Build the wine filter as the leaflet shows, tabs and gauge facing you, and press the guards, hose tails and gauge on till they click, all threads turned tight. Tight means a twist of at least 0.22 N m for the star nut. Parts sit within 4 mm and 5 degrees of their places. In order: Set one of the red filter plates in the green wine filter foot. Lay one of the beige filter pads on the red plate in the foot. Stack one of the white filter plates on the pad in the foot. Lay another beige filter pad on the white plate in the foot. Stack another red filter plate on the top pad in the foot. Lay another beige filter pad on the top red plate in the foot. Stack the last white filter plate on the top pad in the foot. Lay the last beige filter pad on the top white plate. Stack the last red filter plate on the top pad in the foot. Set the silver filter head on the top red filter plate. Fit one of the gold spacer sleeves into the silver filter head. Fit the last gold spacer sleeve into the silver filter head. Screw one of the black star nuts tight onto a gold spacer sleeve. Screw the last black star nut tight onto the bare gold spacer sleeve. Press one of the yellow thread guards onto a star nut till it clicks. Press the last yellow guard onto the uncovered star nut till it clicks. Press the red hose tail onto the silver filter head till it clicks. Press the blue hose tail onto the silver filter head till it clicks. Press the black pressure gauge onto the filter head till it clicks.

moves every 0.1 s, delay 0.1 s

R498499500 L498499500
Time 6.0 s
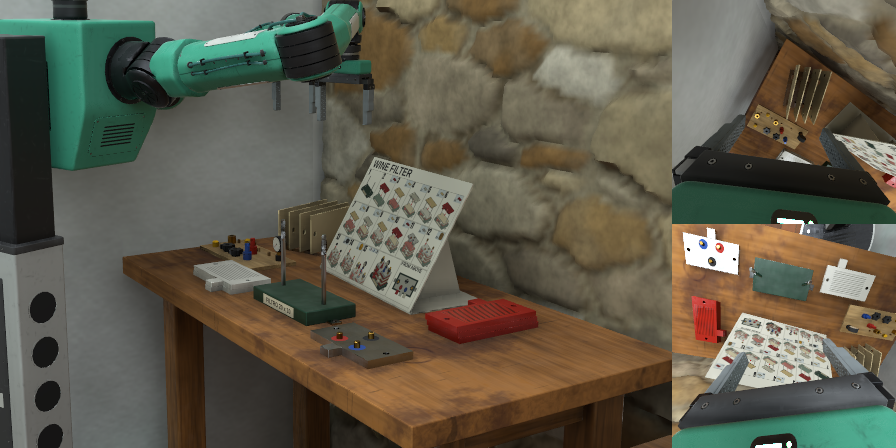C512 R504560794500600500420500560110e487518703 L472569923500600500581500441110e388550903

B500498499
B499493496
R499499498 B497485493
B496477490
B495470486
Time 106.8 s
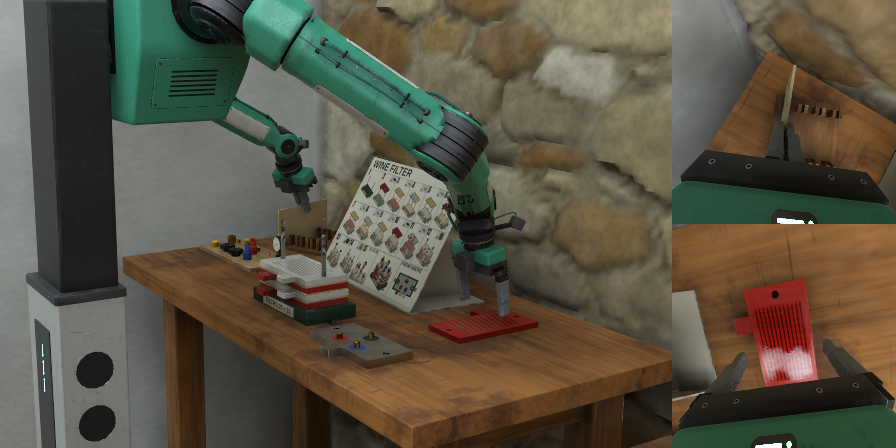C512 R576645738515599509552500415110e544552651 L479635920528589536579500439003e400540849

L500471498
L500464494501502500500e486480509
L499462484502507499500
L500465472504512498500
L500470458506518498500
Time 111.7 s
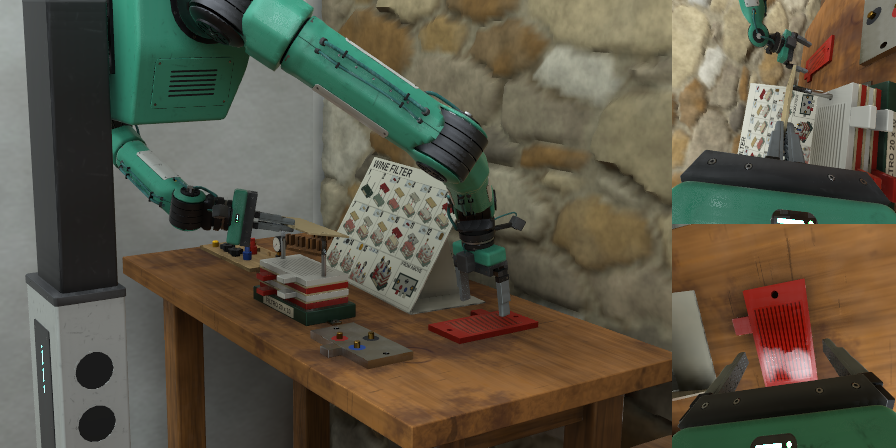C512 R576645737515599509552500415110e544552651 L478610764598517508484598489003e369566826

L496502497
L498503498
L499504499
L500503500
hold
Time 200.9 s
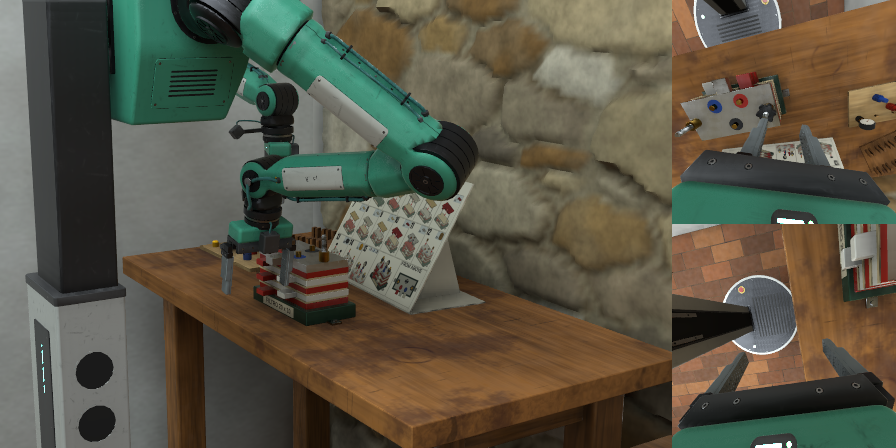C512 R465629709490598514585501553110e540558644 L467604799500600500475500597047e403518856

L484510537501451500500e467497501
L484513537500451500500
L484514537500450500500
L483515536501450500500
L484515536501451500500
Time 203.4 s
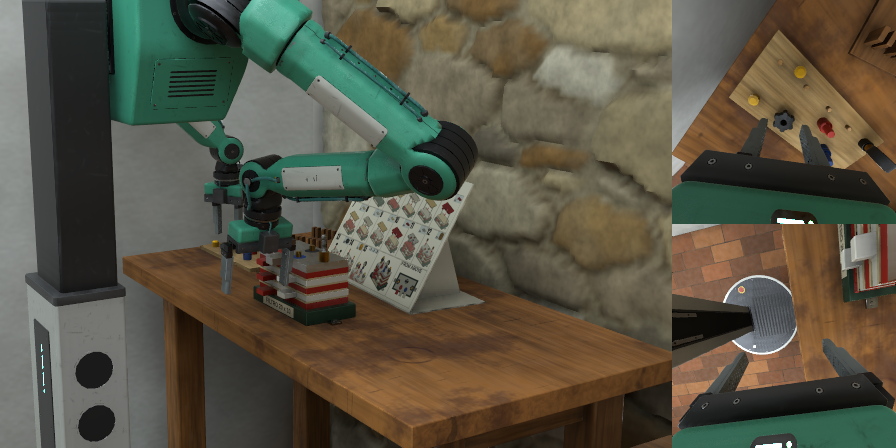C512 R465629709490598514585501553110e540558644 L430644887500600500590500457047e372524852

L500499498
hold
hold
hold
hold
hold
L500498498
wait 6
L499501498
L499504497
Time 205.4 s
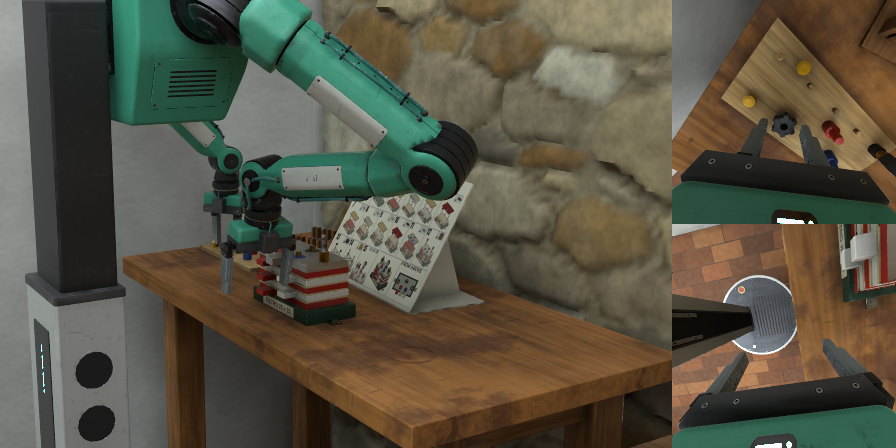C512 R465629709490598514585501553110e540558644 L430651886500600500590500456047e374528852

L499503499
L500500499
L500499499
hold
L500498499500500500460
L500498499500500500460
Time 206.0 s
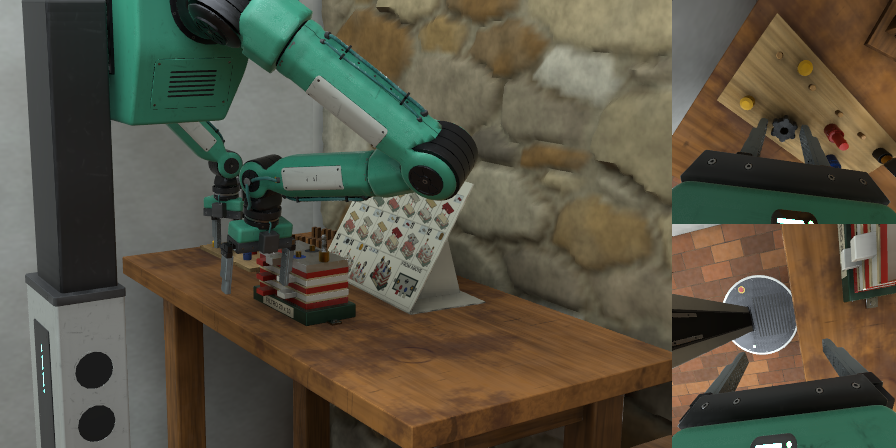C512 R465629709490598514585501553110e540558644 L430653886500600500590500456047e376530851

L500499499500500500465
hold
hold
hold
L500492498
L500484498
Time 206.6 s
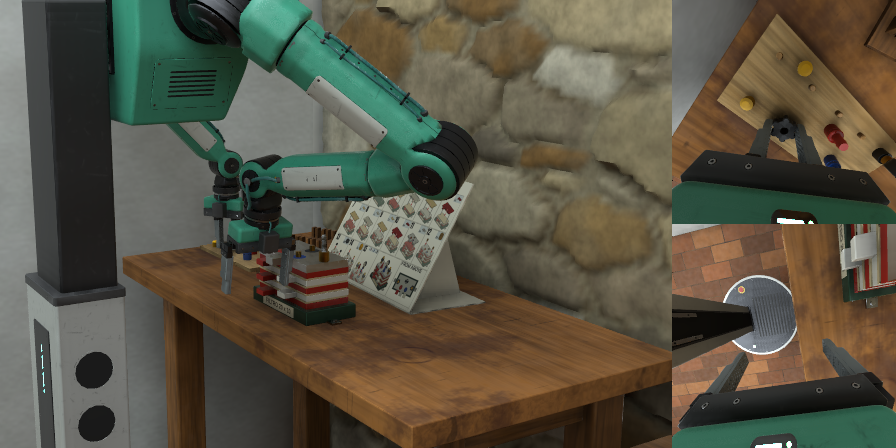C512 R465629709490598514585501553110e540558644 L430653886500600500590500456034e376530851

L501473495
L503466489500499500500
L510466478500497500500
L516470466500495500500
L520474456500494500500
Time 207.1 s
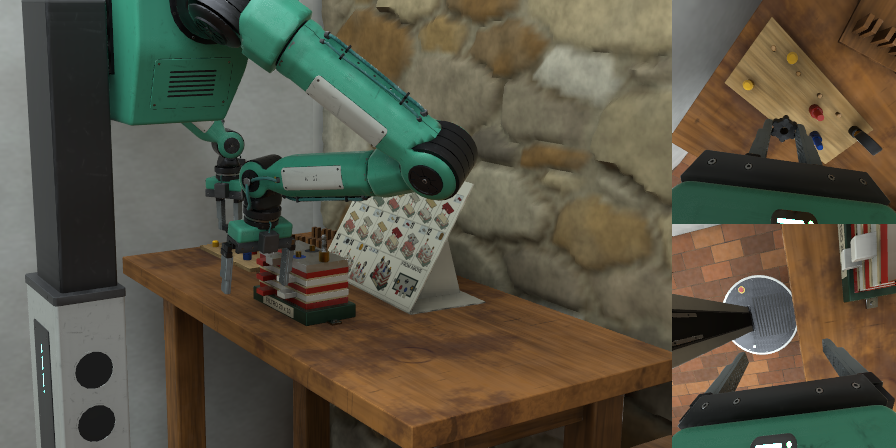C512 R465629709490598514585501553110e540558644 L433638880500600500591500459034e369522852

L522477451500493500500e500492502
L524478449499493500500
L524477450499493500500
L523478450500493500500
L523478450500493500500
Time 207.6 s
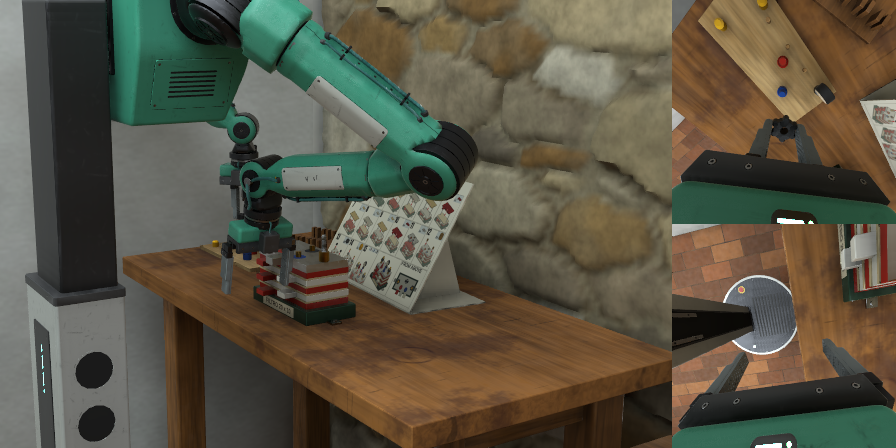C512 R465629709490598514585501553110e540558644 L445626854500600500596500471034e368518853

L524478449499493500500
L524478449499493500500
L524478450500493500500e524507503
L523478450500493500500e528507503
L524477449500493500500
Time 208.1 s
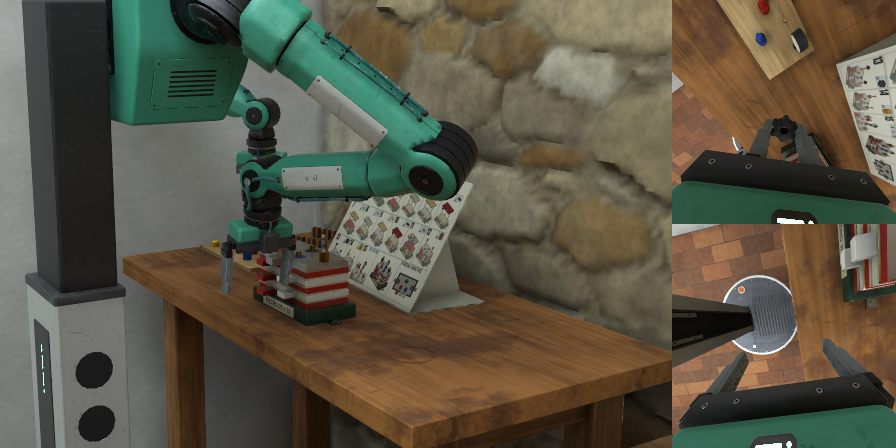C512 R465628709490598514585501553110e540558644 L458614828500600500599500484034e376521854

L524478449500493500500
L524479449500494500500
L523481449500494500500
L524485448500493500500e548516494
L525490447499492500500
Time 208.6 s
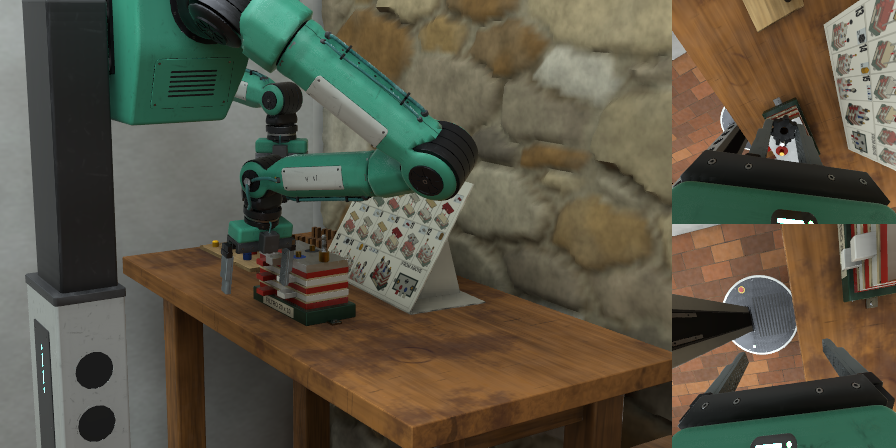C512 R465629709490598514585501553110e540558644 L471604801500600501600500496034e395529854

L525492447499492500500
L525494446500493500500
L525495446500493500500e555520476
L525495447500493499500e553517473
L524495449500493499500e549516471
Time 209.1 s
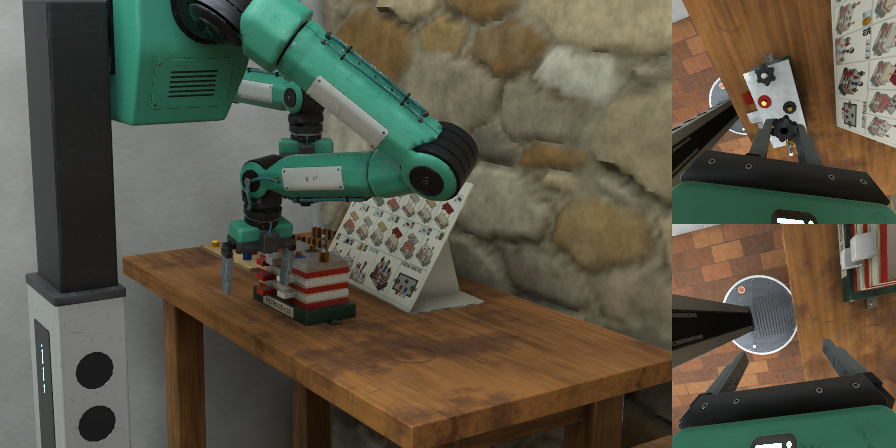C512 R465629709490598514585501553110e540558644 L485600772500600500599500511034e423540845

L521496453500494500500e543515470
L516499465500495500500e531512475
L510502478e518508484
L503504490499499499500e507505492
L499503497
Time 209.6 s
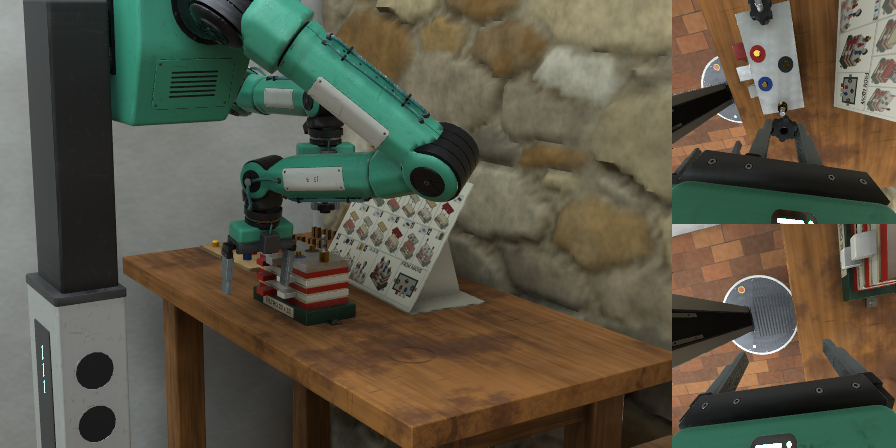C512 R465629709490598515585501553110e540558644 L495600753500600500598500519034e443547831

L498502500
L499500500500500500500
hold
L499499500
hold
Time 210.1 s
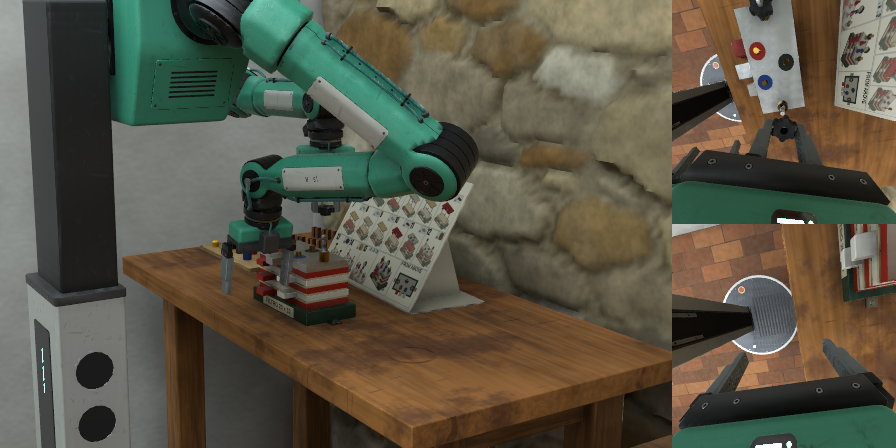C512 R465629709490598515585501553110e540558644 L495601753500600500598500520034e443547831

hold
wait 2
L499500500
L498500500
hold
hold
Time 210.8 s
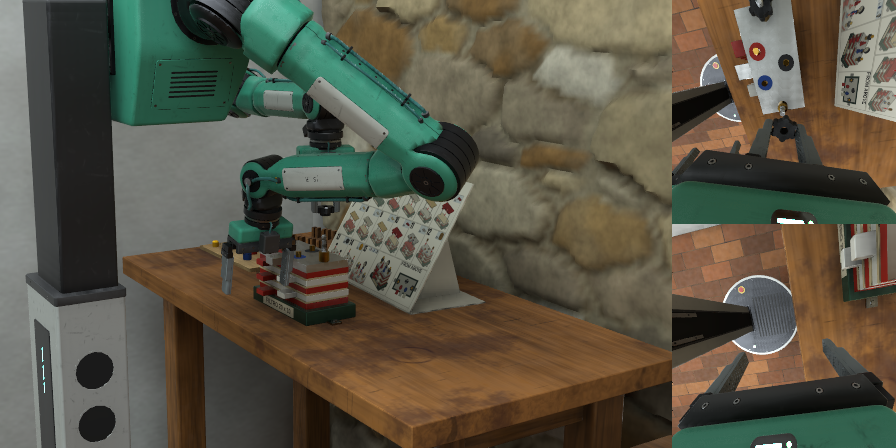C512 R465629709490598515585501553110e540558644 L494601753500600500598500520034e443548831

hold
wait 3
L499505498504500501500
L499511497508500502500
L499515494511500502500
L499517494512500502500
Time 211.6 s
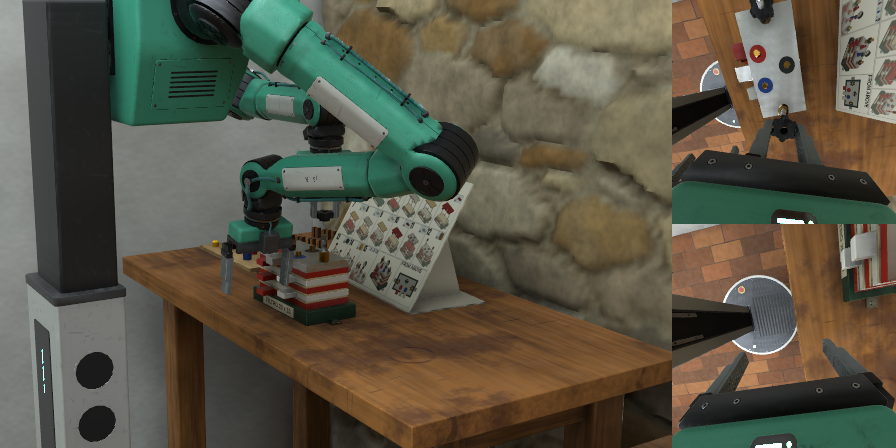C512 R465629709490598514585501553110e540558644 L494604753498600507598500520034e445548828

L498515498508500502500
L498512502504500501500
L498508505
L498506504499500499500
L498504503495500499500e490498509
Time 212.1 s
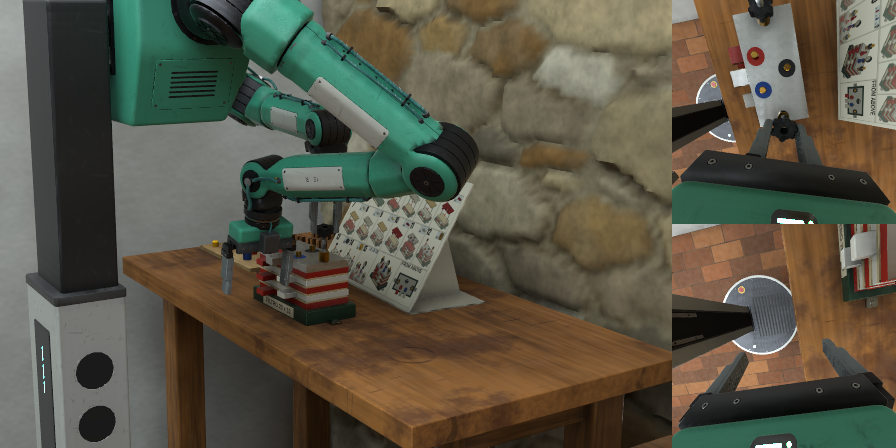C512 R465629709490598515585501553110e540558644 L494611753496598518598500519034e449551823

L498503501490500498500e484499513
L499502501489500497500
L498502501490499498500
L499500500493499499500
L499499500498500499500
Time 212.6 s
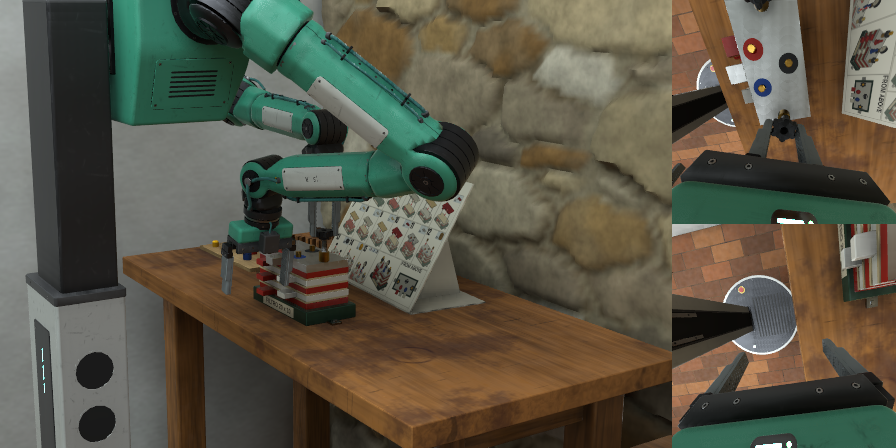C512 R465629709490598515585501553110e540558644 L494613753499600501598500520034e442552828

hold
hold
L499501500
L499505500
L499509500
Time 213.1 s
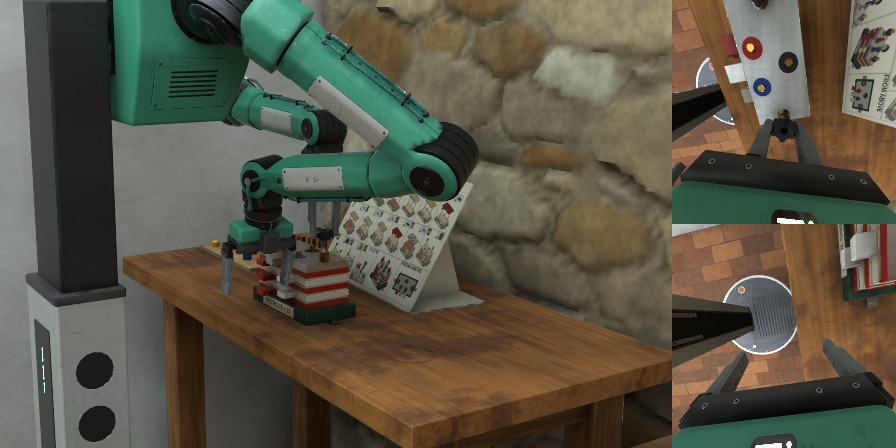C512 R465629709490598515585501553110e540558644 L494613753500600501598500520034e440552829

L499511499
L499510499500500500500
L499507500
L499504500
L499504500500504500500
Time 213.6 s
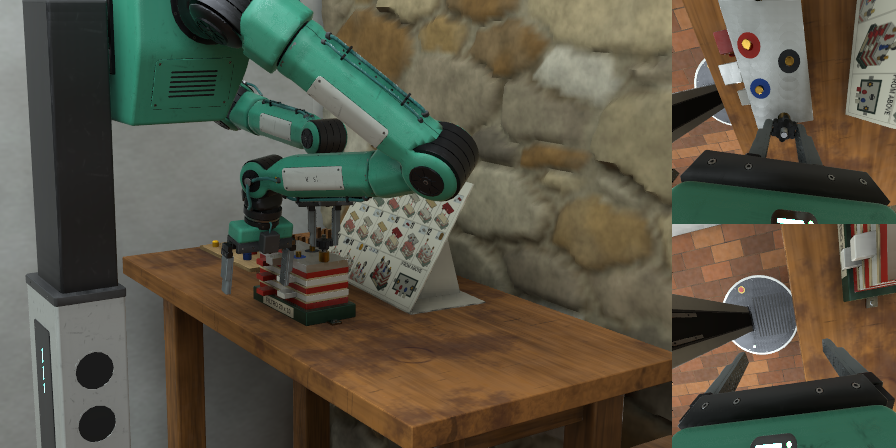C512 R465628709490598515585501553110e540558644 L494618753500600500598500520034e439554828

L499504500500524500500e508489503
L499504500500546501500e514480506
L499504500500557501500e516477506
L499504500500559501500e516477505
L500504500500559501500e516478503
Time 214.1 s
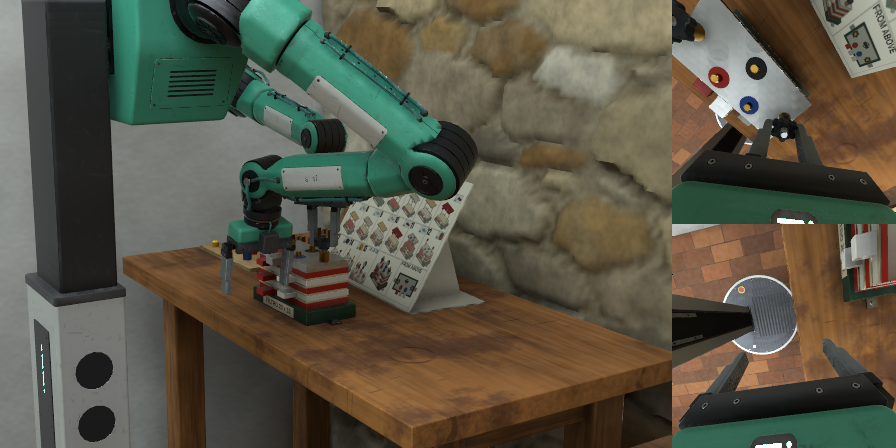C512 R465629709490598514585500553110e540558644 L494618753500600501589500455034e444547830

L500504500500558501500e516478502
L500504500500559501500e517477500
L500504500500560501500e517477499
L500504499500559501500e517478497
L500504499501559501500e517479496
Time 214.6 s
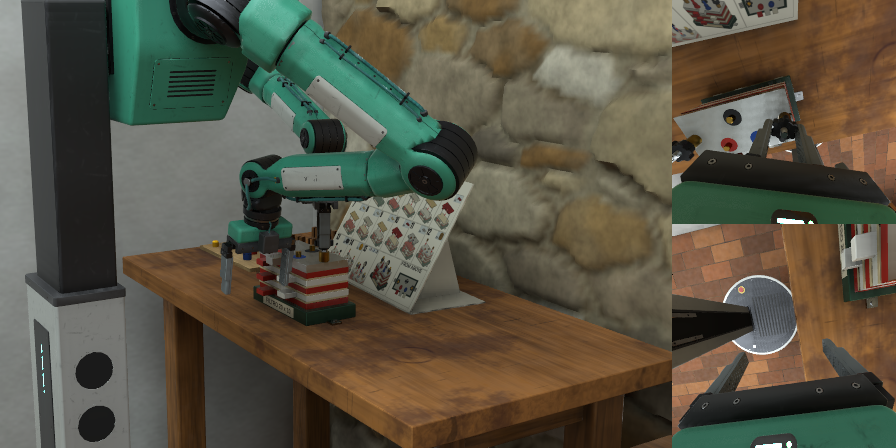C512 R465629709490598514585500553110e540558644 L494618753501600500502500400034e452534831

L500504499501559501500e517479494
L500504499501559501500e517479493
L500504499501559501500e517478493
L500504498501559501500e517479492
L500504498501559501500e517480490
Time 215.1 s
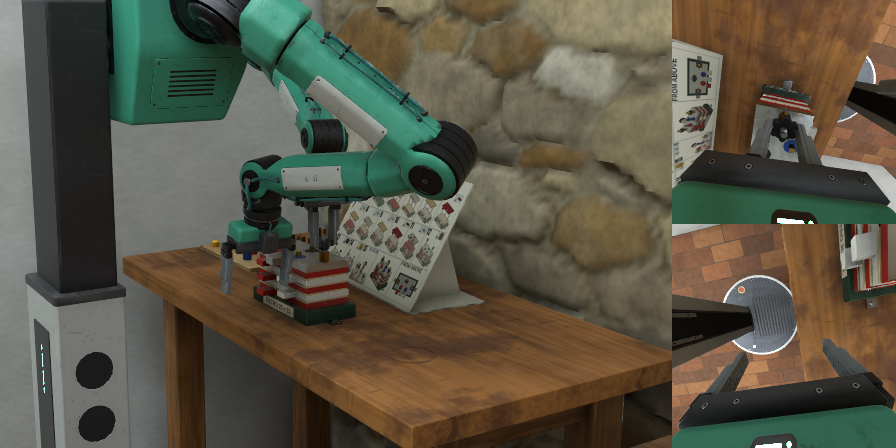C512 R465629709490598514585501553110e540558644 L494619754500600500412500452034e460522830

L500503498501560500500e516481489
L500503498501560500500
L500503498501559500500
L500503498501559500500e508493493
L500503498501559500500e504499496
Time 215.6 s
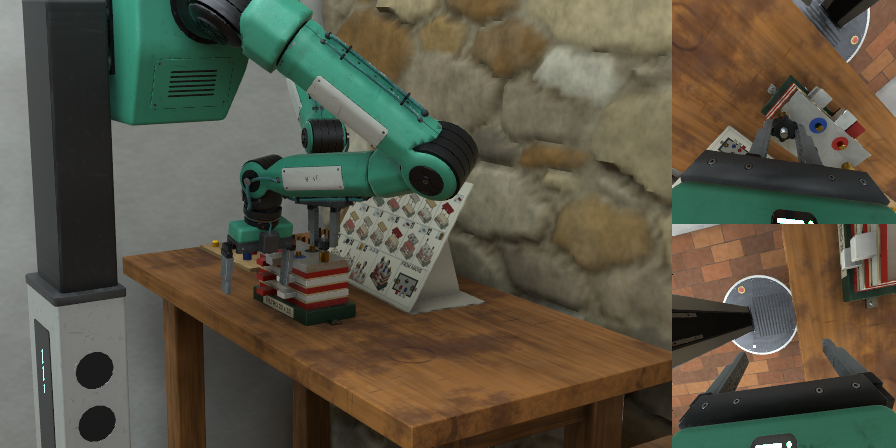C512 R465629709490598514585501553110e540558644 L494619754500600500417500556034e468510825

L500503498500559500500e502502497
L500503498500559500500e501503498
L500503498500560500500e502502497
L499503498500559500500e501503498
L499503499501559500500e503501496
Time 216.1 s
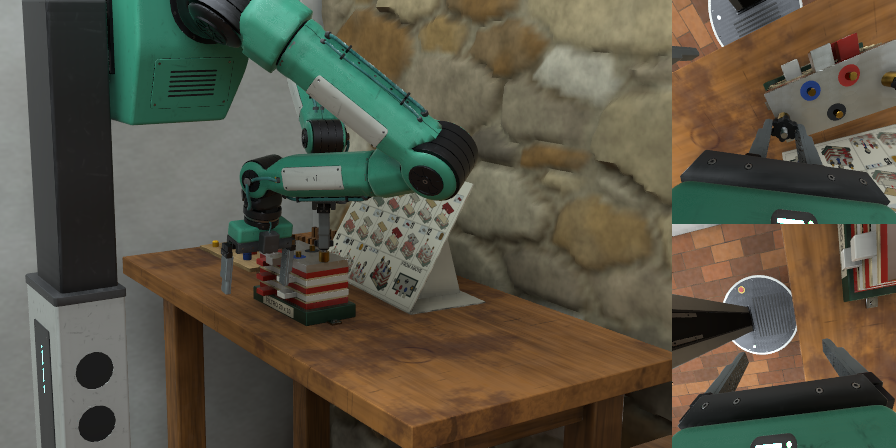C512 R465628709490598514585501553110e540558644 L494619754500600500511500599034e469509825

L500503499501555500500
L500503499500535500500
L500503499500514500500
hold
hold
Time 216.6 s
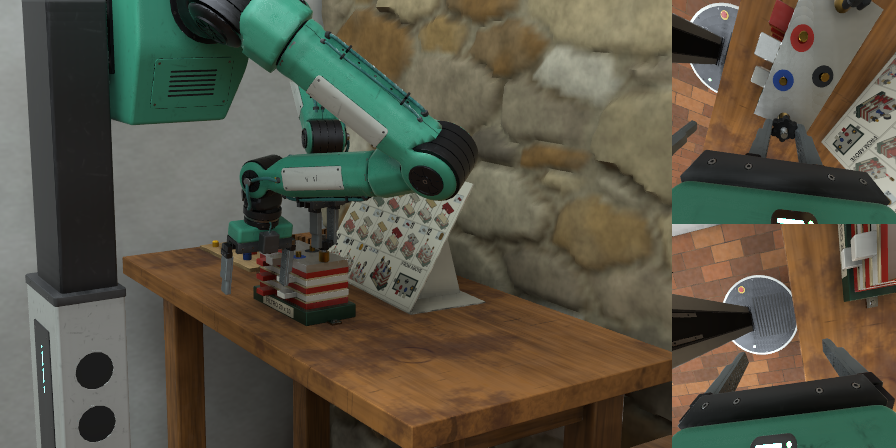C512 R465629709490598515585501553110e540558644 L494619753500600500568500573034e470507823

L499499500
hold
hold
hold
hold
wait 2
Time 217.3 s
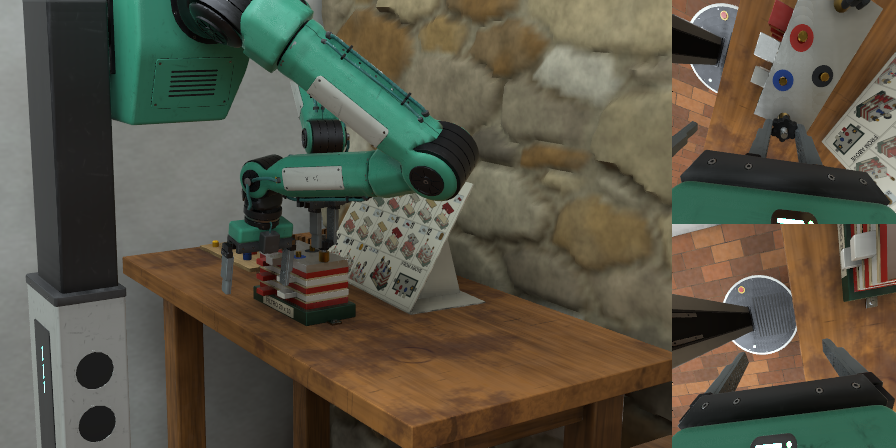C512 R465628709490598515585501553110e540558644 L494619753500600500568500573034e470507823

hold
L498499500500500500512
hold
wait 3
L499501500501485500500
L500503499501461500500
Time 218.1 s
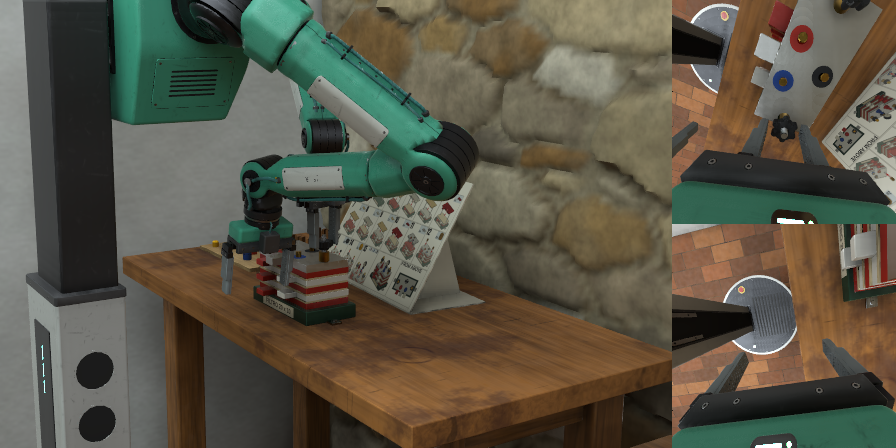C512 R465629709490598515585501553110e540558644 L493619754500600500568500573046e470506823

L499503499500446500500
L499501500500442499500
L499500501500441499500
L499500500500441499500
L499500500500442500500e487520506
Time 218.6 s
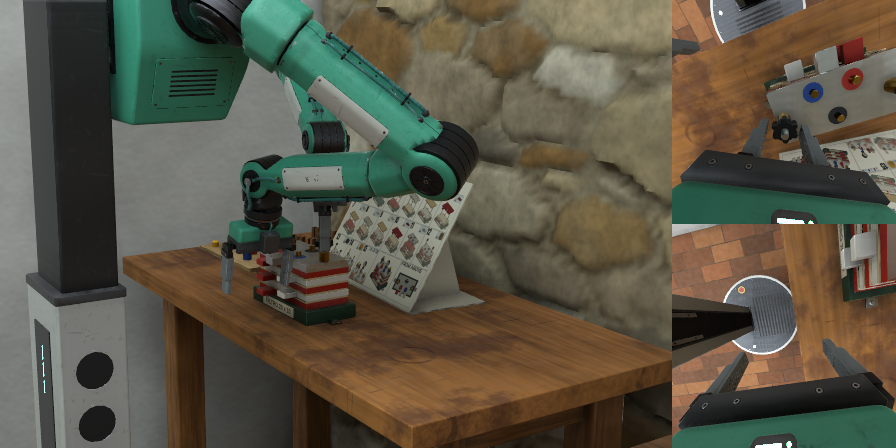C512 R465629709490598515585501553110e540558644 L494620753500600500484500599046e464518828

L499499500500442500500
L499499500501442499500
L498500500501441499500
L498500499500441500500
L499500500500441500500e486521502
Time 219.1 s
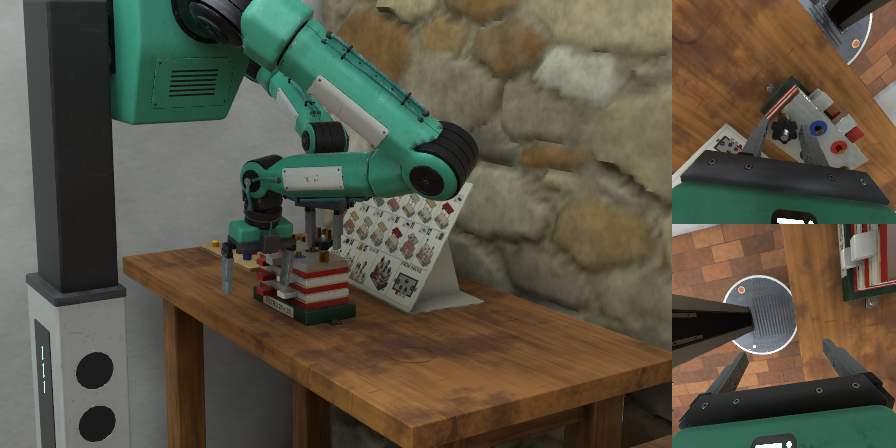C512 R465629709490598515585501553110e540558644 L494620753500600501405500531046e456529831

L499500500500442499500
L499499500501442499500
L498499500500442500500
L499500500500441500500
L499500499500442500500e486522496
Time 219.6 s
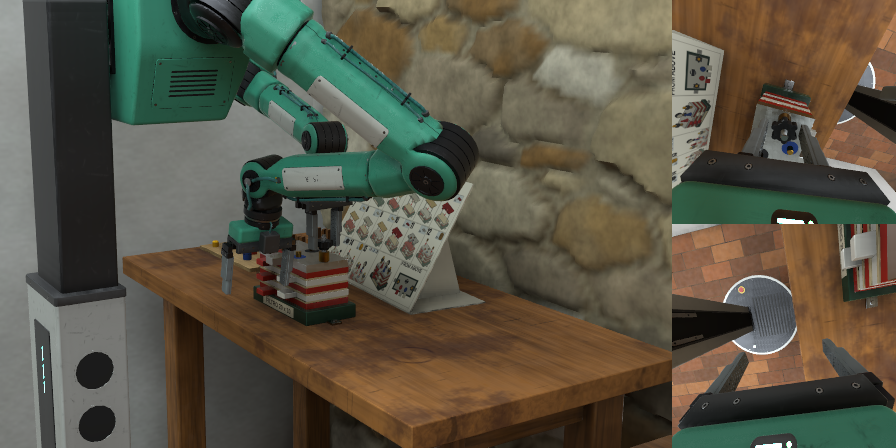C512 R465629709490598515585501553110e540558644 L494620753500600500429500430046e447542831

L499500499501442499500
L499500500501442499500
L498500500500441500500e483523492
L498499500500441500500
L499499499501441499500
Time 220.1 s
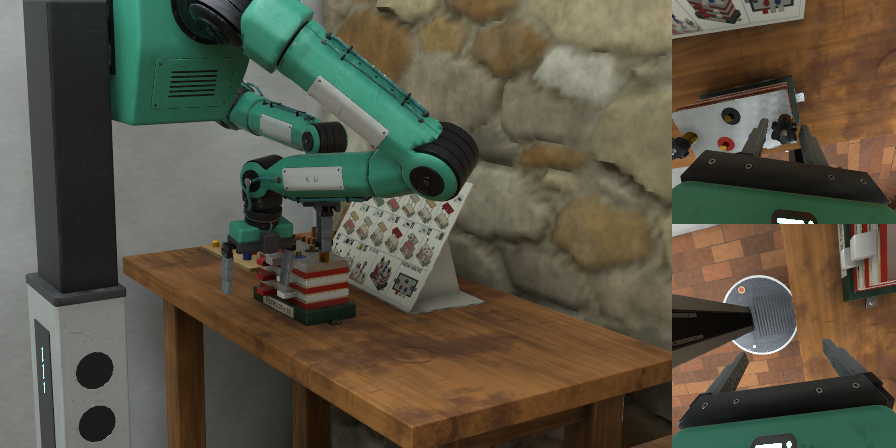C512 R465628709490598515585501553110e540558644 L494620753499600500529500404046e439555828

L499500499501442499500e485523488
L499500499500442499460
L499500500500457499460
L499500500500480500460
L499499501501496500490
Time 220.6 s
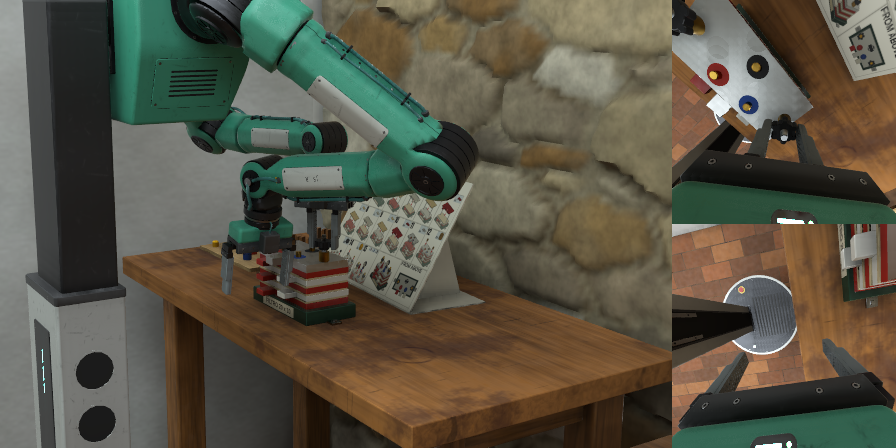C512 R465629709490598515585501553110e540558644 L494620753500600500597500474035e430567821

L499499501501500500490
L498499501500500500490
hold
hold
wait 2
L499499501500524500500
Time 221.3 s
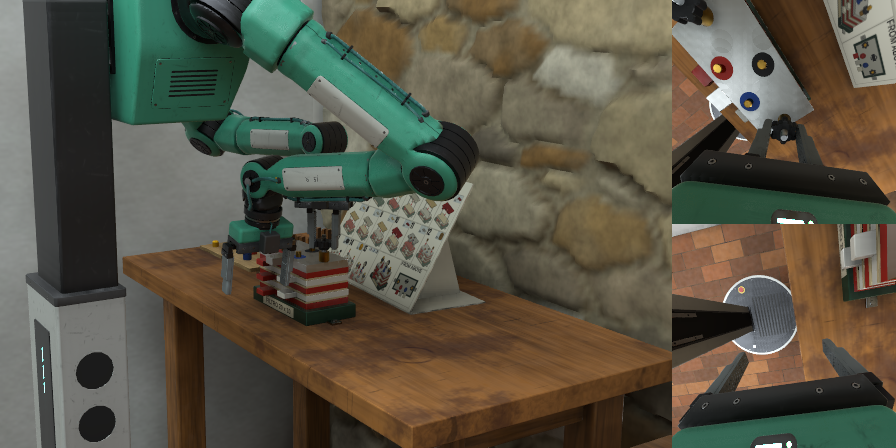C512 R465629709490598515585501553110e540558644 L494620753500600500598500478035e430567821

L499499501500548500500e517478514
L499499501500557500500
L499499500500558500500
L499499500500558500500e518474511
L499499500500558500500
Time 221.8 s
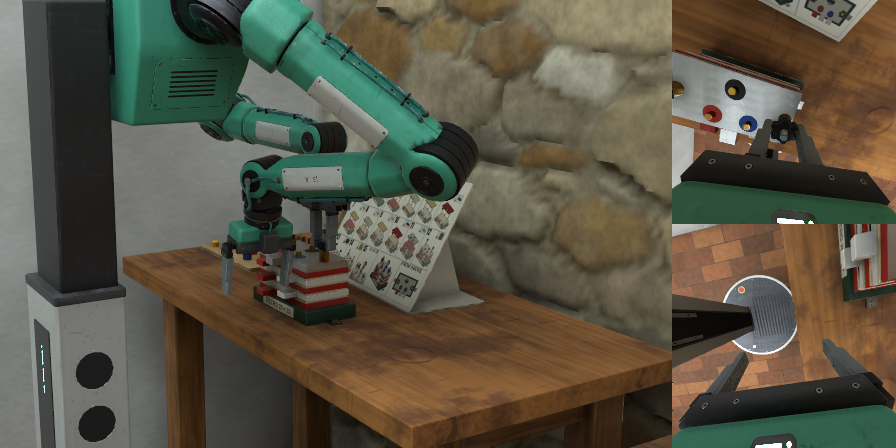C512 R465629709490598515585501553110e540558644 L494620753500600500556500417035e436559826

L499499500500557501500
L499499500500557501500e518475507
L500499500500557500500
L500499500500557500500
L500499499500557501500
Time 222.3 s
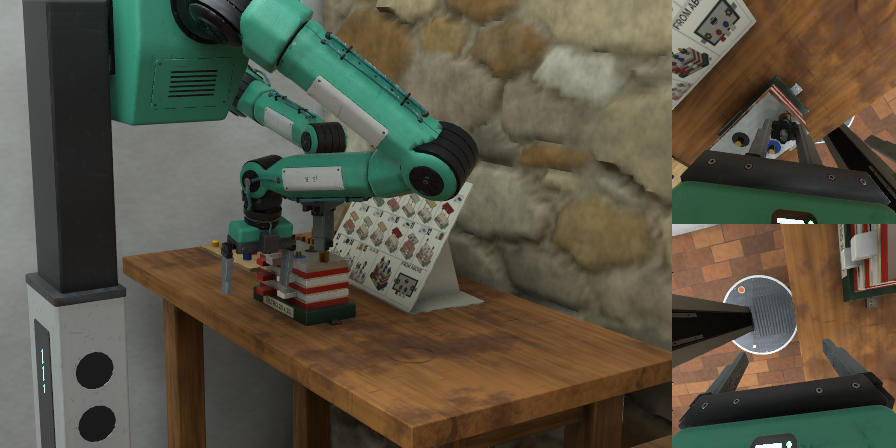C512 R465629709490598514585501553110e540558644 L494620753500600501454501411035e445545830

L499499499500557501500e517475502
L499499499499557501500
L499499499499557501500
L499499499500557501500e516477498
L499499499500557501500
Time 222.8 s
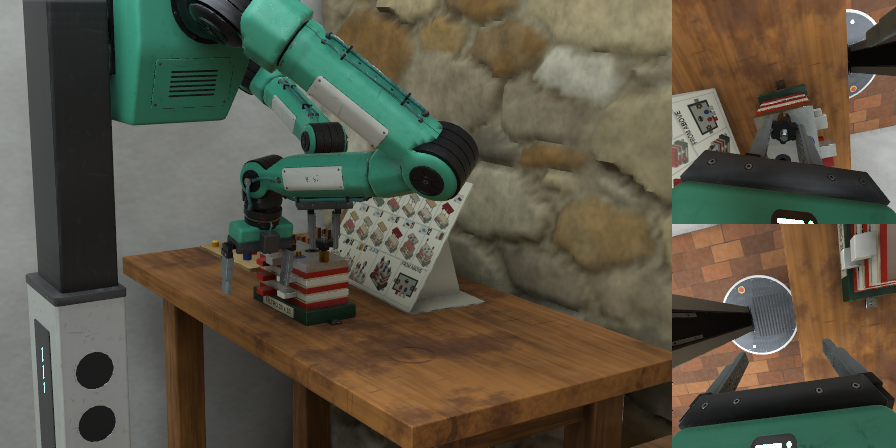C512 R465629709490598514585501553110e540558644 L494620754500600500400500496035e453533831

L499499499500557501500
L499499499500557500500e517477493
L499499499501557500500
L499499499501557500500
L499499499500557500500
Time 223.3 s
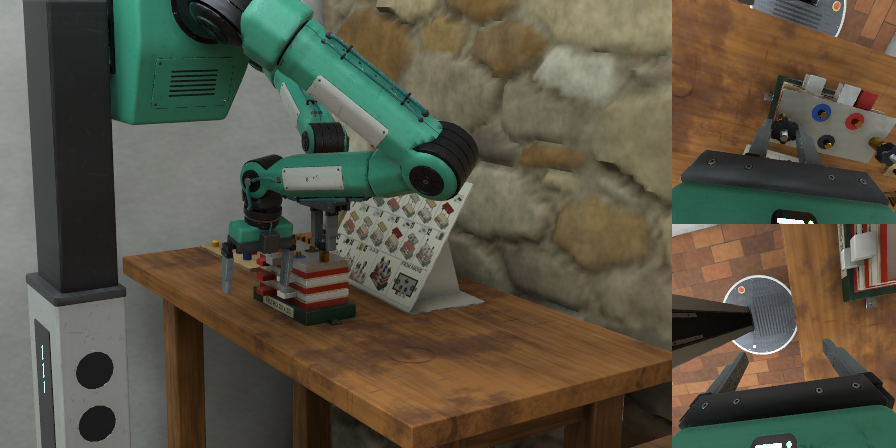C512 R465629709490598514585501553110e540558644 L494620754500600500439500579034e462521829

L499499499500557500500
L499499499500557500500
L499499499500553500500e514479489
L499498499500533500500
L499498499500512500500
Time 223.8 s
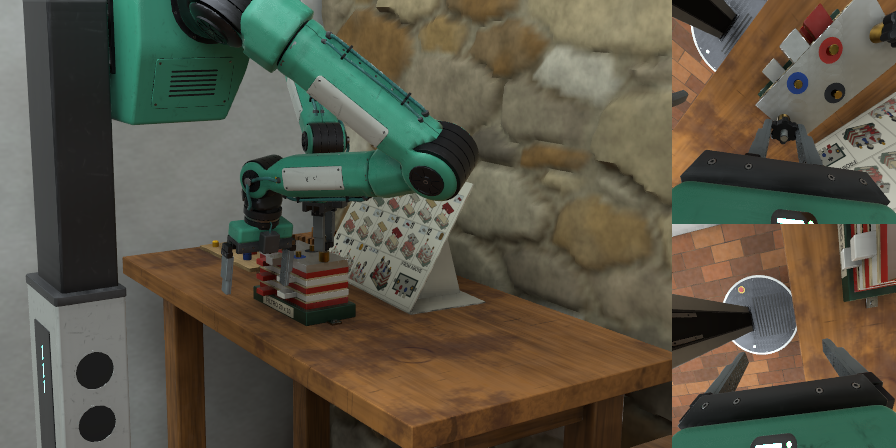C512 R465629709490598514585501553110e540558644 L494620753500600500547500588034e469510824

hold
hold
hold
hold
L499498499500500500511
hold
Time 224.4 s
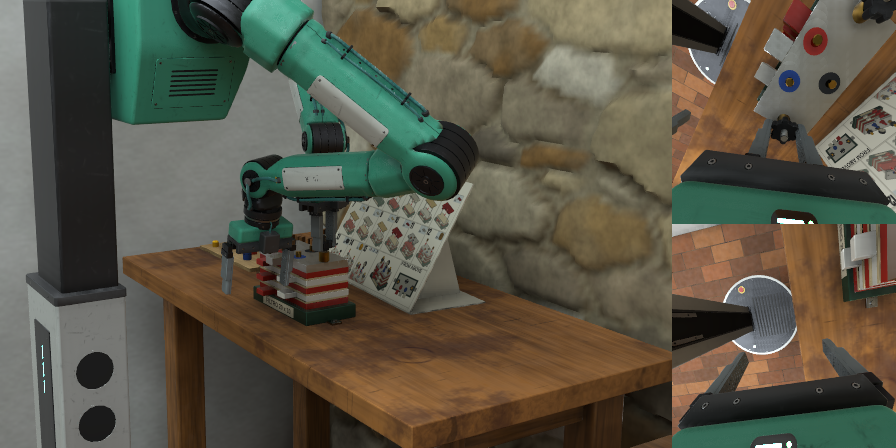C512 R465629709490598515585501553110e540558644 L494620753500600500557500582034e470509823

L499499500
hold
L499500501500486500500
L499499500500463500500
L498499500500448500500
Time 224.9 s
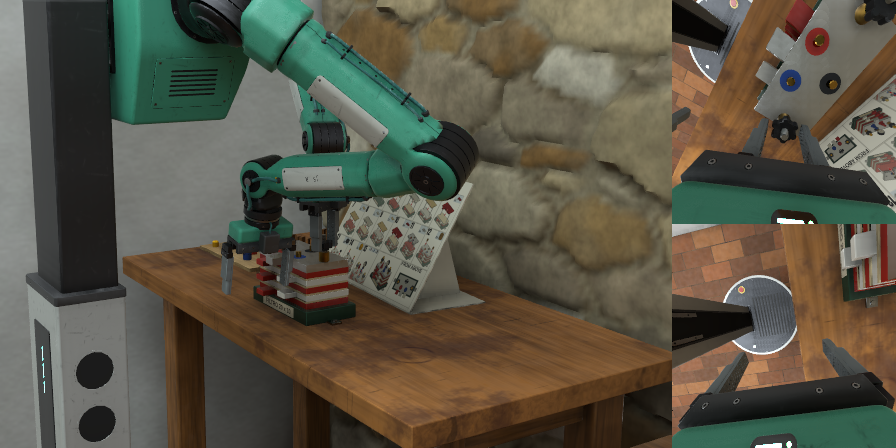C512 R465629709490598515585501553110e540558644 L494620753500600500550500587045e469509824

L498500501501443500500
L498500500501441499500
L499499500500441499500
L499499500500442499500e486520507
L499500500500442500500
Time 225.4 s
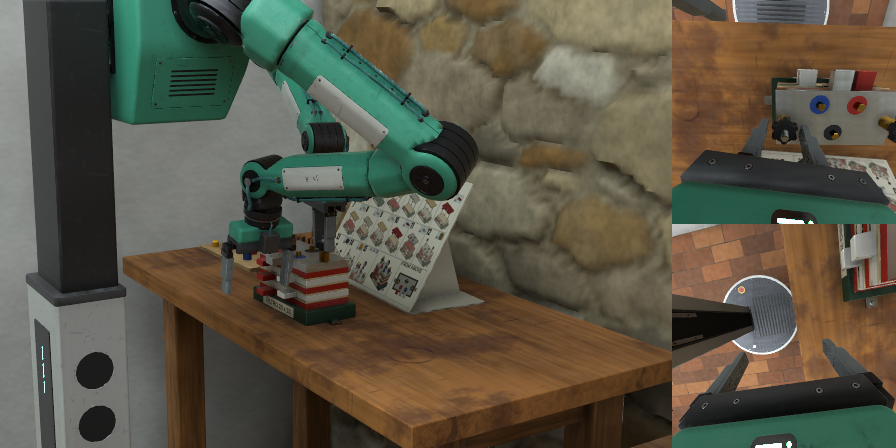C512 R465629709490598515585501553110e540558644 L494620753500600500451500587045e461521829

L499500500500441500500
L499500500501441500500
L498500500501442500500
L499499500500442499500e486521501
L499499500500441499500
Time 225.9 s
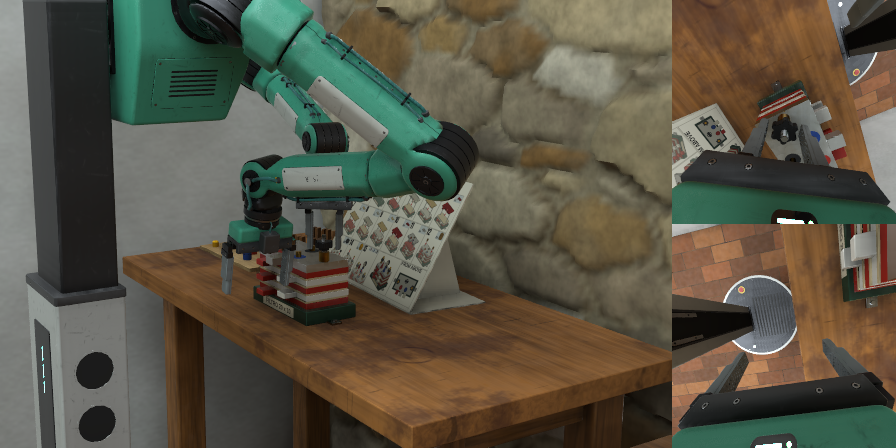C512 R465629709490598515585501553110e540558644 L494620753499600500400499497045e453534831

L499499500501441499500
L499500500501442500500
L499500499500442500500e485522496
L499500499500442499500
L498500500500441499500
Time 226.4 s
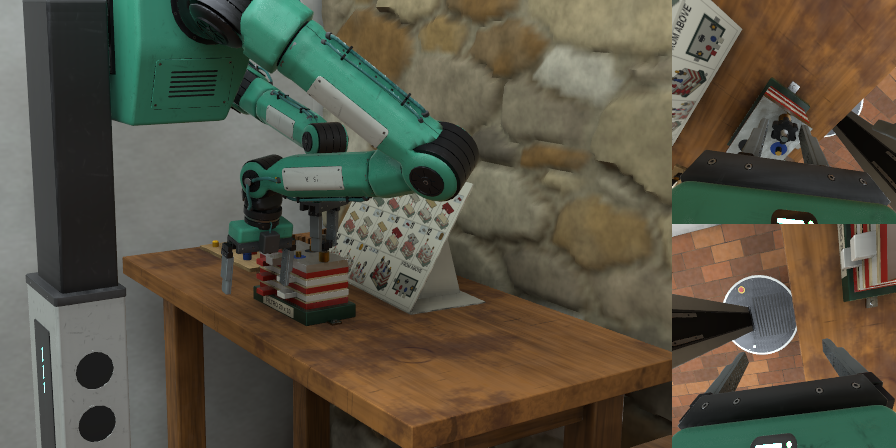C512 R465628709490598515585501553110e540558644 L494620753499600500457500410045e445546830

L498500500500441499500e484523493
L499499500501442500500
L499499499501442500500
L499500499500442499500
L499500500500442499500e484522488
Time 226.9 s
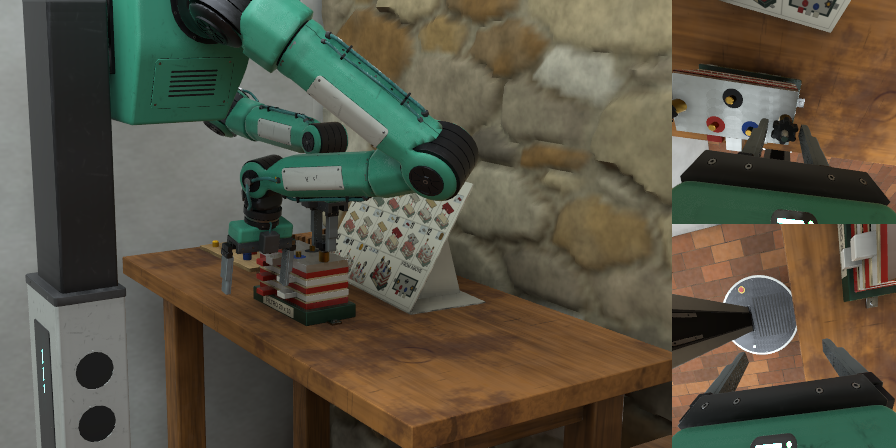C512 R465629709490598515585501553110e540558644 L494620754499600501551501414045e436559826

L498500500501442500500
L499499500501455500460
L499499500500478499460
L499499500500494499462
hold
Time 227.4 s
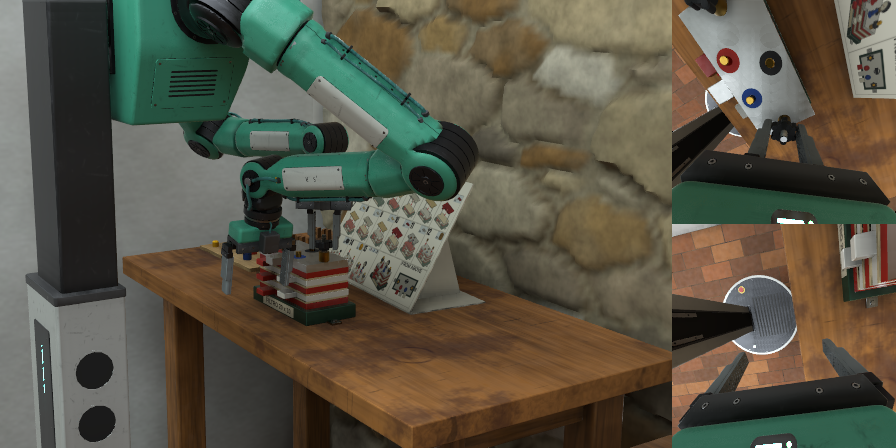C512 R465629709490598515585501553110e540558644 L494620753499600500600501492035e429569819

hold
hold
L498499500500525500500e509488509
L498499500500549500500
L498499500500558500500e519474516
